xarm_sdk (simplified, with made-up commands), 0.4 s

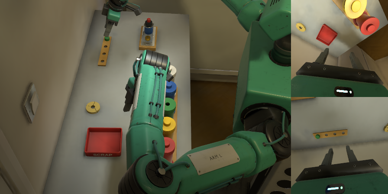R 702 -270 164, 33 9 -94, -25 97 0, 44. L 458 198 231, 24 22 -95, -66 75 0, 71. Camera 267 815 1085, 15 -63 -76, -97 -24 1
right.set_servo_cartesian([702.2, -270.2, 164.1, 179.8, 20.2, -165.5])
right.set_gripper_position(341)
left.set_servo_cartesian([457.7, 197.7, 231.3, -180.0, 19.1, -138.3])
left.set_gripper_position(551)

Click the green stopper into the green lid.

right.set_servo_cartesian([734.4, -347.1, 115.4, 180.3, 20.1, -173.2])
left.set_servo_cartesian([507.5, 282.2, 238.5, -179.9, 19.5, -141.6])
